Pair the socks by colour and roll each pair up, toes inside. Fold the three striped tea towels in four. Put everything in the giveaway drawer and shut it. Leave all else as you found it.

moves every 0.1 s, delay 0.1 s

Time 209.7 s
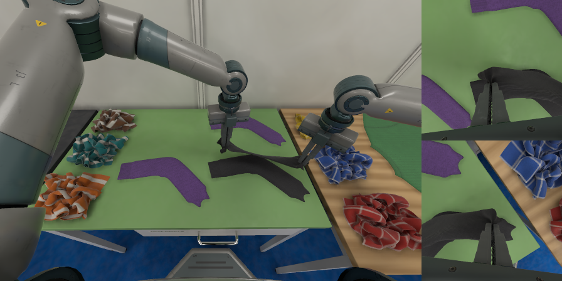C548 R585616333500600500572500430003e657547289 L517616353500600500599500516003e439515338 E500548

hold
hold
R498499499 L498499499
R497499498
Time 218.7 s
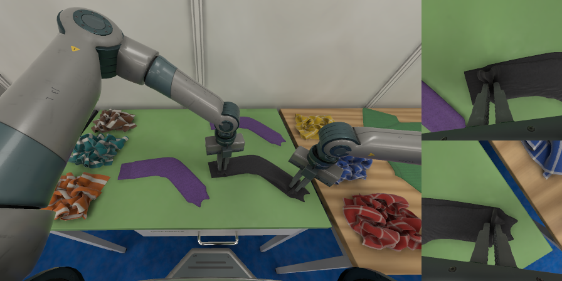C548 R582639320500600500572500430018e658557286 L514639340500600499599500516017e442526341 E500548

hold
hold
R500499499500500500510 L499499499500500500510
hold
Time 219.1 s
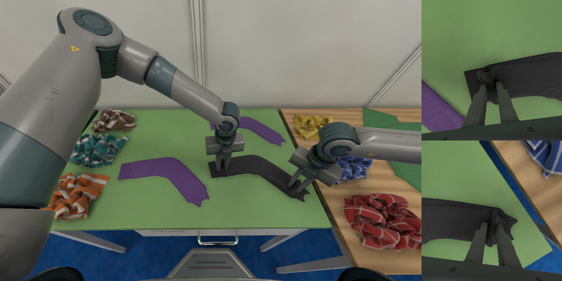C548 R582639320500600500572500430030e658557286 L514639340500600499599501516030e442526341 E500548

hold
hold
R499499499500500499510 L499500499501500500510
hold
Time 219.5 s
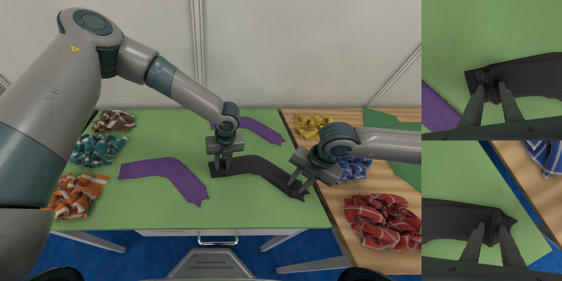C548 R582639320500600500572500430040e658557286 L514639340499600499599501516040e442525341 E500548

hold
hold
R499497499 L499497500
R499495499 L499495500
R499490499 L500491499
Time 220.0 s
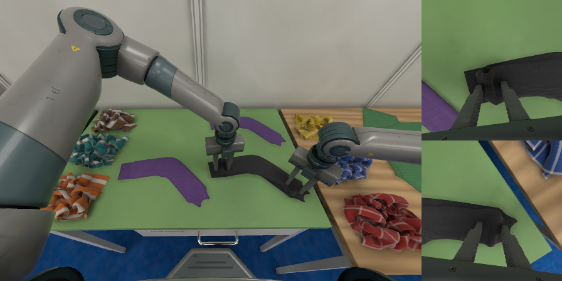C548 R582639320501600500572500430040e658556287 L514639340499600500599501516040e442525341 E500548

R499485499 L500486499
R499480499 L500480499
R499475499e501487498 L499475499e495486496
R499471499 L499471499e494483495
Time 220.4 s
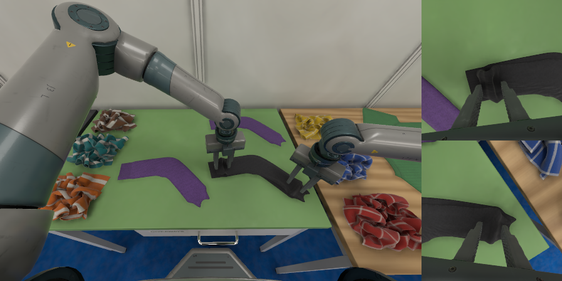C548 R582635320501600500572500430040e658555286 L514635340499600500599501516040e442523341 E500548

R499468499 L499468499e494481494
R500472499 L499472499e495485495
R500481499 Le497491497
L500491499
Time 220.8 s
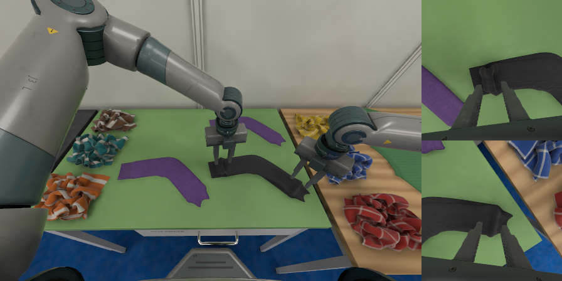C548 R582625320501600500572500430040e659550286 L514625341500600500599500516040e440516339 E500548

hold
hold
hold
R499499519 L498499520
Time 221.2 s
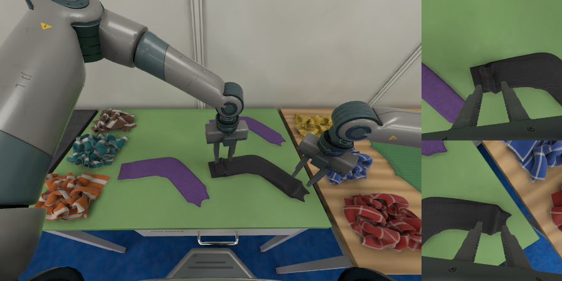C548 R582624320501600500572500430040e659549285 L514624341499600500599501516040e440516339 E500548

R499499540500500500497 L497499541500501500500
R499500556500501500500 L496500557e495517505
R500500562 L495501562500501500497e499520506
R500500560 L495500561500501500500e501518505
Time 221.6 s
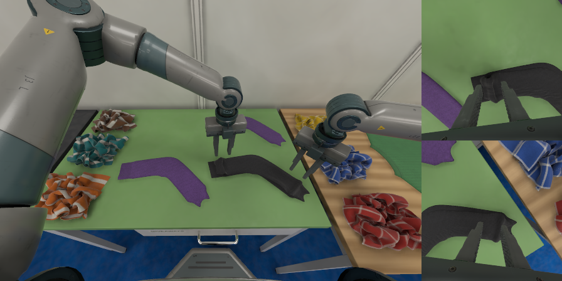C548 R582624329500600500572499430037e656550291 L514624351499600500599501515040e438519340 E500548

R500499557501501500500 L496499558e504519505
R500499553 L496500555501502499500e506519505
R500500551501502500500 L496501553
R500501548 L496501550
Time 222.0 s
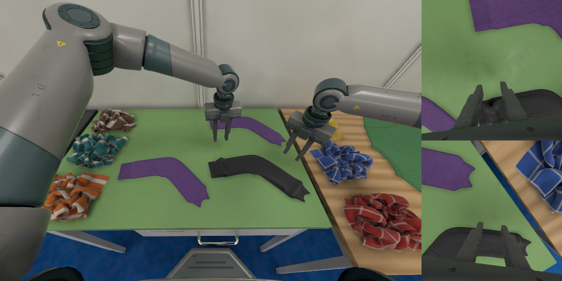C548 R582624348500600499571499430037e651549299 L513624369500600499599500514037e439524341 E500548

R500501545501502500497e482499523 L496501547501501500500
R500501541 L496501543
R501501537501501500500 L497501540501501500497
R500501533501501500500 L497502536501501500500
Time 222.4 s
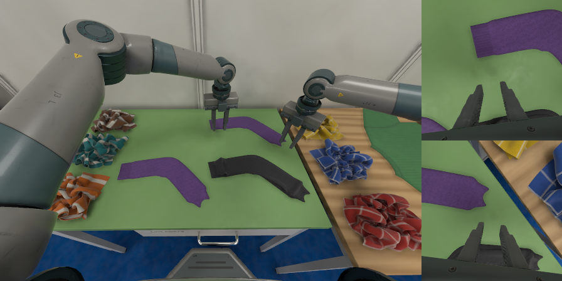C548 R583625364500600499569499428034e644549308 L512625387500600499599500512037e444532342 E500548

R500501529 L497502532
R499502525501501500500 L497502529501501500500
R499502521 L497502525
R499505517 L497505522501501500500
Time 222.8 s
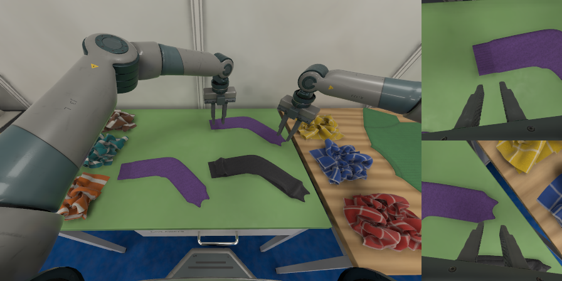C548 R583626373500600499569500428034e641550311 L511626396500600499599500511034e447536343 E500548

R500508514 L497509520e520516500
R500514512 L497514518
R500518511 L497519517
R500522509 L498522515
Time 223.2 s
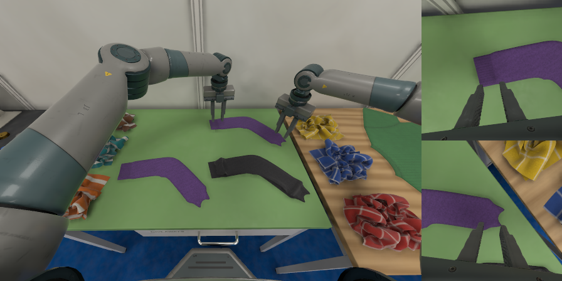C548 R583629379500600500569500427034e637552315 L510629404500600499599500510034e454543343 E500548

R499522508 L498523512
R499521506 L498521509
R499518504 L498518506
R499513502 L498513503
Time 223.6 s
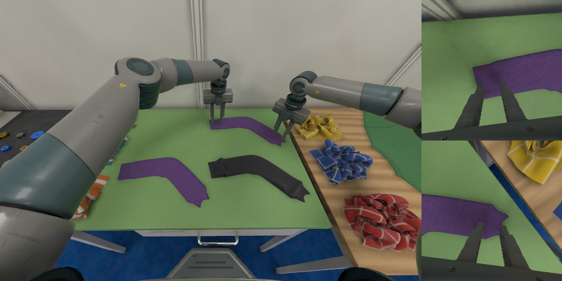C548 R583636381500600500569500427034e636555316 L510636408500600499599500510034e457548343 E500548

R499509500 L498509500
R499506499 L499506499
R499504499500501500500 L499504499
hold
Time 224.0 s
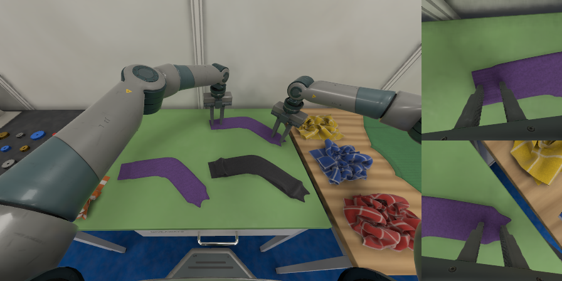C548 R583640382500600500569500427034e635557316 L510640409500600500599500510034e459552343 E500548

hold
hold
L499499498
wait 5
L498499498
hold
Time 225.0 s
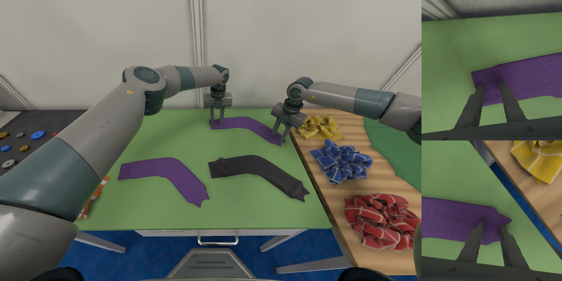C548 R583641382500600500568500427034e635557316 L510641409500600500599500510034e459552343 E500548

hold
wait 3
R500500499
R500501499 L499500498
R500502499 L499501498
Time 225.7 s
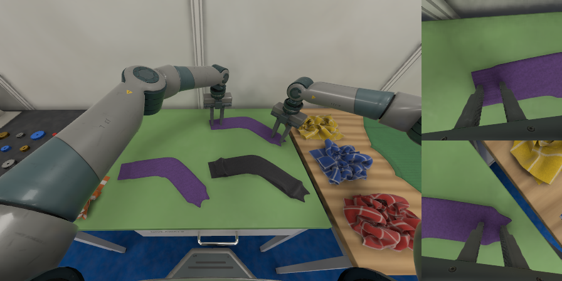C548 R583641382500600500568500427034e635557316 L510641409500600500599500510034e459552343 E500548

R499503499 L499502498
R499503499
hold
R499503499500500500492 L499502498500500500492
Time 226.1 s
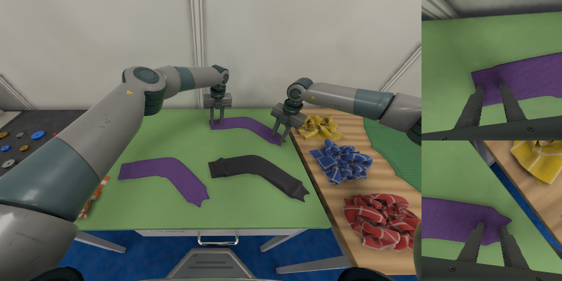C548 R583641382500600500568500427034e635558317 L510641409500600500599500510034e459553343 E500548

hold
R500502499
L499503499
R500502498499500499495 L499503499500500500495
